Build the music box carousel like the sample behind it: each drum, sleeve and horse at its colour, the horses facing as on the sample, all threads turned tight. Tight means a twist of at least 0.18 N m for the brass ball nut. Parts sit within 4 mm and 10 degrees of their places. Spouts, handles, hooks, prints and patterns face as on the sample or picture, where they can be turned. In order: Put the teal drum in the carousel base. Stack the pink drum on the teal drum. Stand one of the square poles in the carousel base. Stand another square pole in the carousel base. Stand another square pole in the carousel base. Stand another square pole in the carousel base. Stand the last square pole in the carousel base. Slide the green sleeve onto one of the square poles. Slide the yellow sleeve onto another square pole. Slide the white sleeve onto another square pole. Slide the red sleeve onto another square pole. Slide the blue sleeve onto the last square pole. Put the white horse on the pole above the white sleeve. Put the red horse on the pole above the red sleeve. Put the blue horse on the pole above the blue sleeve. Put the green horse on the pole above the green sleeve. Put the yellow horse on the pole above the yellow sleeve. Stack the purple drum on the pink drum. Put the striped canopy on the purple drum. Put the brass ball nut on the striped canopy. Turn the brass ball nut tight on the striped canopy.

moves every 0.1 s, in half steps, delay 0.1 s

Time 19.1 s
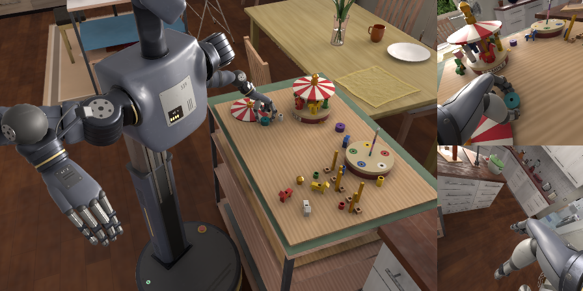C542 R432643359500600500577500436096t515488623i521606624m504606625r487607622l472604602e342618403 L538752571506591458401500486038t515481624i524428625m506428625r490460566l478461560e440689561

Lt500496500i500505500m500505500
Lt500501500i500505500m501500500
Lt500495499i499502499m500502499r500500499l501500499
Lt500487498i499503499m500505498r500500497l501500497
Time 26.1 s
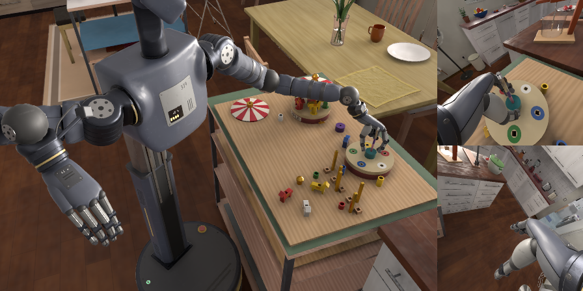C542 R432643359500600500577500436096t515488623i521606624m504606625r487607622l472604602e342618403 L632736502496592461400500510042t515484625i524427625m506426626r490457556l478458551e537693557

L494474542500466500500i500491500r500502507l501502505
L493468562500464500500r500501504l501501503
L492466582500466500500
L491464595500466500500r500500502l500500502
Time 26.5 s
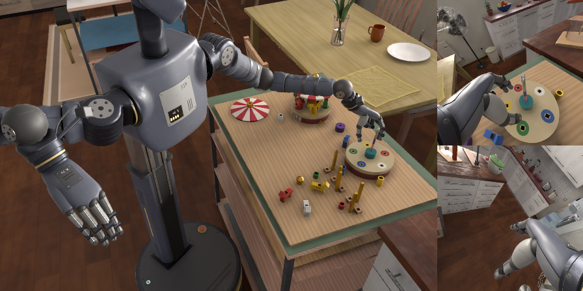C542 R432643359500600500577500436096t515488623i521606624m504606625r487607622l472604602e342618403 L631730512506592461401499484060t515491625i524416625m506416626r490459562l479461556e533693562

L491464601500468500500
L491466601500472500500r500500502l500500502
L491468601500474500500r500500502l500500502
L491472603500474500500e472486530
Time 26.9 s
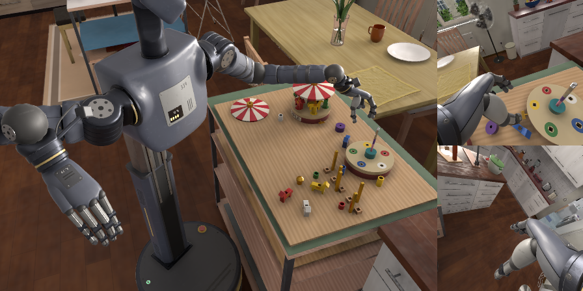C542 R432643359500600500577500436096t515488623i521606624m504606625r487607622l472604602e342618403 L630722535515592463408500462061t515491625i524416625m506416626r490459565l478461558e525692570

L490474605500474500500l501500501
L490474605500474500500
L490478605502476500500
L492480605502476500500
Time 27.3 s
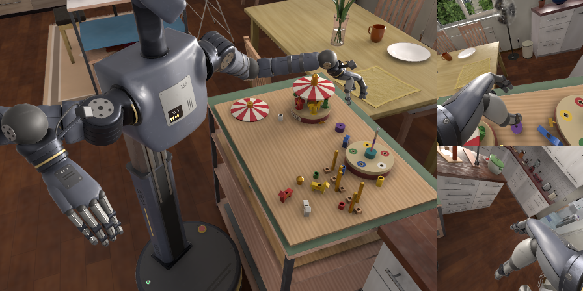C542 R432643359500600500577500436096t515488623i521606624m504606625r487607622l472604602e342618403 L628716558522591466417500444061t515491625i524416625m506416626r490459566l479461560e519690575

L492484605500476500500
L490486605500476500500
L490490607500474500500
L492494607502474500500e497488514
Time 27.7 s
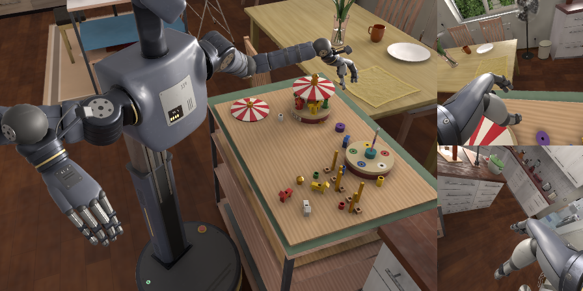C542 R432643359500600500577500436096t515488623i521606624m504606625r487607622l472604602e342618403 L626712584529591471430499428061t515491625i524416625m506416626r490459566l479461560e516688578

L492500607502474500500e501486513
L492506605500472500500e504488507
L490514605500470500500e507490504
L491524603502468500500e512490501
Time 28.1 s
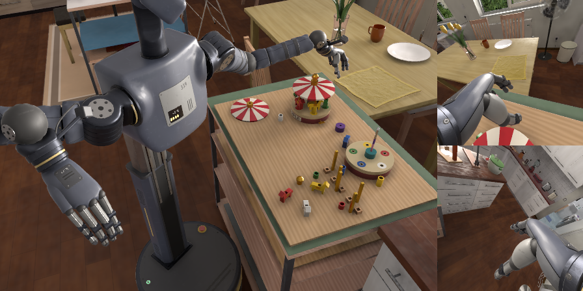C542 R432643359500600500577500436096t515488623i521606624m504606625r487607622l472604602e342618403 L624713605533591477444499417061t515491625i524416625m506416626r490459566l479461560e516686580

L492538597502468499500
L492552589500466498500
L494570575500464500500
L496582559502466500500
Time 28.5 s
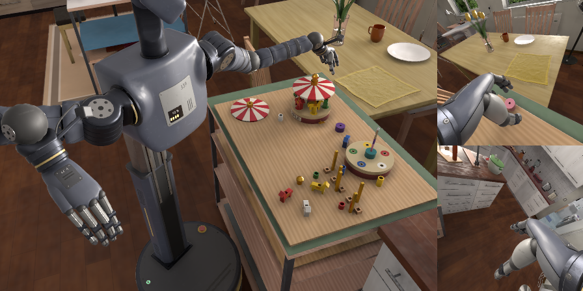C542 R432643359500600500577500436096t515488623i521606624m504606625r487607622l472604602e342618403 L622725628538591487470499405061t515491625i524415625m506416626r490459566l479461560e522684579

L500580535502472500500
L500568516502478500500
L500548506502486499500
L500530500500490498500
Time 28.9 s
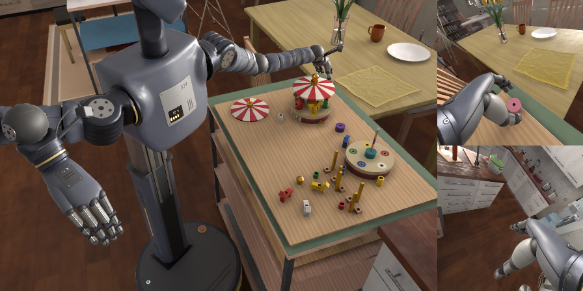C542 R432643359500600500577500436096t515488623i521606624m504606625r487607622l472604602e342618403 L622739634540592493485499401061t515491625i524415625m506416626r490459566l479461560e528684575

L499514498
hold
hold
hold
L500508500t500495500i500505500m500505500
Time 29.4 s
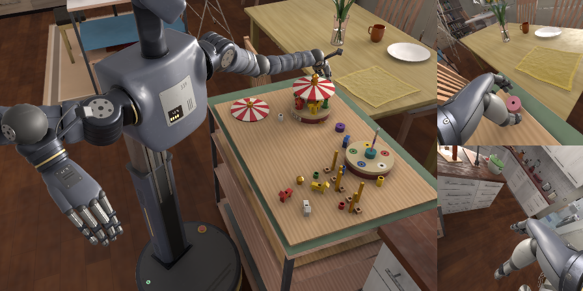C542 R432643359500600500577500436096t515488623i521606624m504606625r487607622l472604602e342618403 L622742634541591495488499401061t515491625i524415625m506416626r490459566l479461560e529685573

L500518500502500500500
L502524500i500505500m500505500
L500524500t500496500i500505500m500505500
L500520500t500496500i500505500m500505500
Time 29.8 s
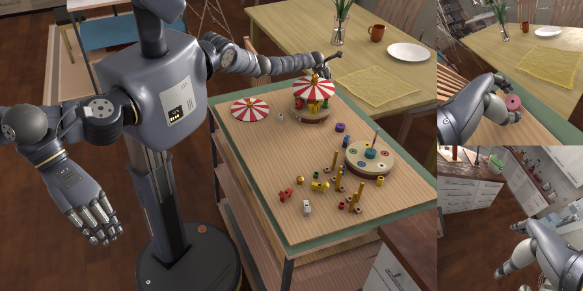C542 R432643359500600500577500436096t515488623i521606624m504606625r487607622l472604602e342618403 L622745634540591496488500401051t515487625i524420626m506421626r490459566l479461560e531685572

L500516500t500496500i500505500m500505500
Lt500496500i500506500m500505500
L500502500t500496500i500506500m500506500
Lt500495500i500506500m500506500
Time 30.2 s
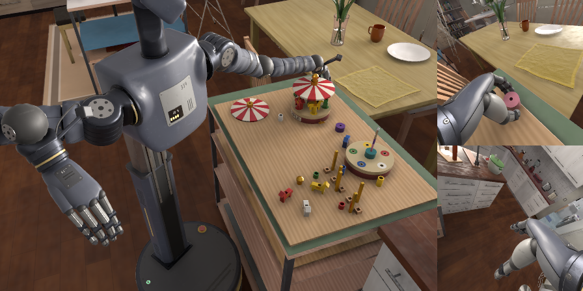C542 R432643359500600500577500436096t515488623i521606624m504606625r487607622l472604602e342618403 L622748634540591495488500401039t515482625i524428626m506428626r490459566l479461560e533685571

Lt500495500i500506500m500506500
Lt499500500i500506500m500500499
Lt500495499i499502499m500503499
Lt501487498i499504499m500505498r500500498l500500498
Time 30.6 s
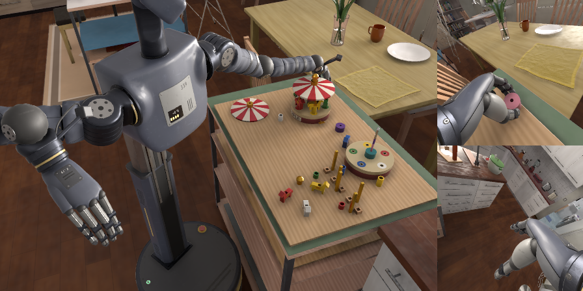C542 R432643359500600500577500436096t515488623i521606624m504606625r487607622l472604602e342618403 L622748634540591496488500401034t515481625i524434626m506431625r490459566l479461560e533685571

L500488500500502500500t502482496i499506498m500508498r500500497
L499470498500504500500t501486497i499505498m500506498r500500497l501500497
L499446487500506500500i499506498r500500497
L500426473500508500500m500507497r500500497l501500498
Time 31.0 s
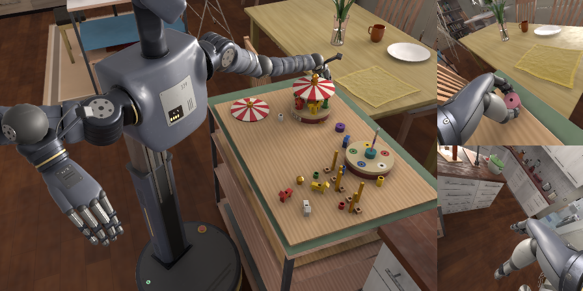C542 R432643359500600500577500436096t515488623i521606624m504606625r487607622l472604602e342618403 L622745634540591495487500401031t515478624i524433625m506432626r490459563l479461557e531685572

L503418453500510500500t501486497m500508497r500500497l500500498e459506523
L506422435500512500500t501485496i499508498r500500497l500500498e465506518
L505432421498512500500t501483496m500509497l500500498
L507440413498510500500r500499497l500499498
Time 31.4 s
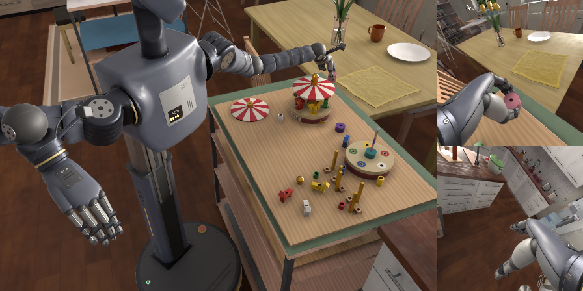C542 R432643359500600500577500436096t515488623i521606624m504606625r487607622l472604602e342618403 L623727622540591492479501402031t515478624i524433625m506432625r490460559l479461554e520688576

L508448409500510502500l500499498
L509454405500510502500
L508458403498510500500r499499499l500499499
L508464401498510500500e506504493
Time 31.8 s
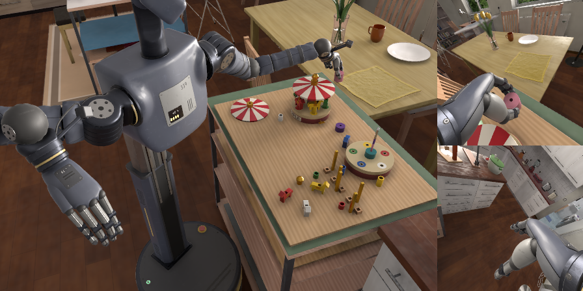C542 R432643359500600500577500436096t515488623i521606624m504606625r487607622l472604602e342618403 L624717604539592490473501404031t515478624i524433625m507432625r490459557l479460552e519690575

L509468399498508500500e512500493
L509470399500508500500m499509497r500499499l500499499e519500490
L509472399500508500500e522500487
L509474399498508501500
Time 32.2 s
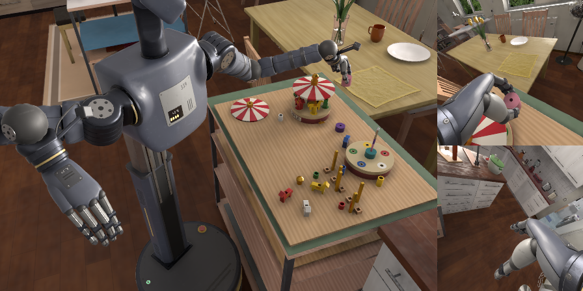C542 R432643359500600500577500436096t515488623i521606624m504606625r487607622l472604602e342618403 L626709580538591487466501406031t515478624i524433625m506432625r490458556l478458551e523691573

L509476397498508501500
L509478397500510500500
L507480397500510500500
L507482397498508500500e539492477
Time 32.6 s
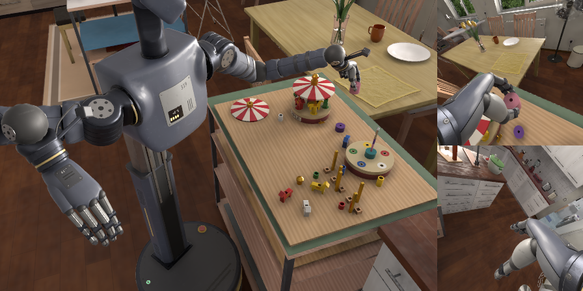C542 R432643359500600500577500436096t515488623i521606624m504606625r487607622l472604602e342618403 L628704557537591485460501408031t515478624i524433625m506432625r490457556l478458551e530690568

L509484397498508500500
L509486397500510500500
L507488397500510500500
L507490397498510501500
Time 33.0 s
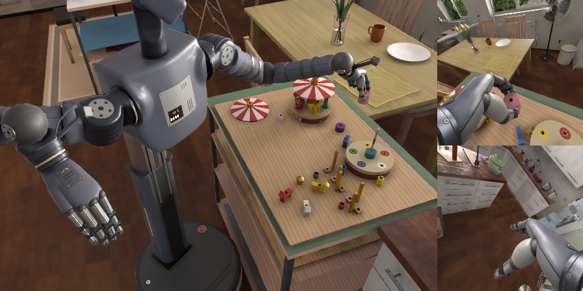C542 R432643359500600500577500436096t515488623i521606624m504606625r487607622l472604602e342618403 L629701534536591482455501411031t515478624i524433625m506432625r490457556l478458551e539689560

L508494395498512501500
L507496397500512500500
L506500409500512500500
L507502423498512500500
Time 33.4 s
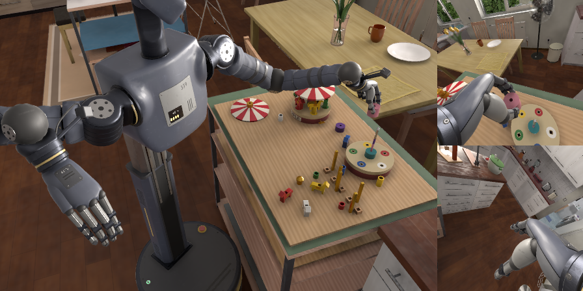C542 R432643359500600500577500436096t515488623i521606624m504606625r487607622l472604602e342618403 L631699514535592480448500414031t515478624i524433625m506432625r490457556l478458551e545690550

L505506448498512500500
L501510471500512500500e501498496
L500506490500508500500
hold
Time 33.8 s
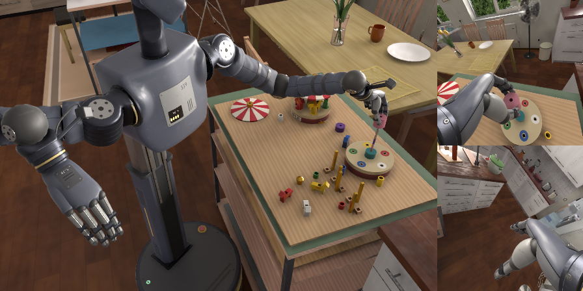C542 R432643359500600500577500436096t515488623i521606624m504606625r487607622l472604602e342618403 L632701501533592476441500419031t515478624i524433625m506432625r490457556l478458551e548691544

hold
hold
hold
L502502500503500503500
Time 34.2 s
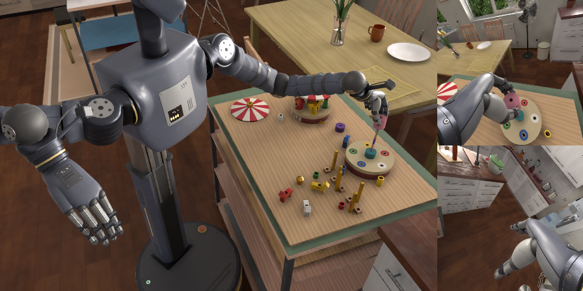C542 R432643359500600500577500436096t515488623i521606624m504606625r487607622l472604602e342618403 L632701501532592476440500420031t515478624i524433625m506432625r490457556l478458551e548690544

L504506501507500506500
L504508501507500506500
L500510500
L500510500
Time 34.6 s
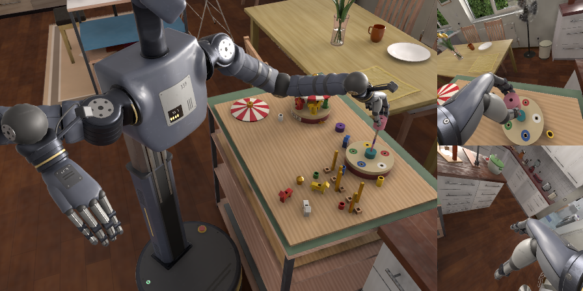C542 R432643359500600500577500436096t515488623i521606624m504606625r487607622l472604602e342618403 L632702501529593479440501420031t515478624i524433625m506432625r490457556l478458551e549689543

L500510500
hold
hold
hold
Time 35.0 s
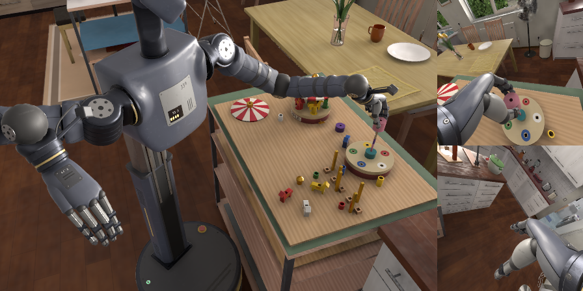C542 R432643359500600500577500436096t515488623i521606624m504606625r487607622l472604602e342618403 L632704501529593480440501420031t515478624i524433625m506432625r490457556l478458551e548690543

L500516500
L500534500
L500552500
L498566500
